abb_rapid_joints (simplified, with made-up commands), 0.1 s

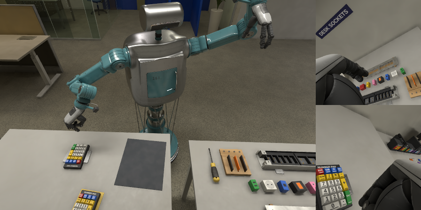R joints -23 55 39 136 30 -115 81, 284 -527 139, 0 -1 -100, 23 -97 1, 0, tips 21 44 80, 17 48 125, 6 43 75. L joints 134 55 -66 94 93 -115 40, 397 320 530, 0 0 -100, -100 0 0, 96, tips 15 12 123, 21 -106 124, 4 -106 125. Torso joints 352. Base. Camera 939 -332 819, -69 26 -68, 35 94 0
T_ROB_R: MoveAbsJ [-23.2,55.1,39.3,136.4,30.0,-115.1,80.8], v10, fine, tool0;
T_ROB_R: g_MoveTo 0.0;
T_ROB_R: Set_thumb [20.9,44.3,80.4];
T_ROB_R: Set_index [17.2,48.0,124.6];
T_ROB_R: Set_middle [5.8,43.5,74.7];
T_ROB_L: MoveAbsJ [134.3,55.4,-66.3,94.2,93.4,-115.3,40.0], v10, fine, tool0;
T_ROB_L: g_MoveTo 96.0;
T_ROB_L: Set_thumb [15.1,12.0,123.1];
T_ROB_L: Set_index [21.2,-105.7,124.2];
T_ROB_L: Set_middle [4.1,-106.2,125.3];
Set_torso [352.4];
Set_base [0.0,0.0,0.0];

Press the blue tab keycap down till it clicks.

T_ROB_R: MoveAbsJ [-24.9,57.2,39.4,137.0,32.4,-115.1,84.1], v100, fine, tool0;
T_ROB_R: Set_thumb [20.7,44.0,80.2];
T_ROB_R: Set_index [16.8,47.2,124.0];
T_ROB_R: Set_middle [5.7,43.5,74.6];
T_ROB_L: MoveAbsJ [134.2,55.4,-66.3,94.3,93.3,-115.2,40.0], v10, fine, tool0;
Set_base [0.0,0.1,0.0];
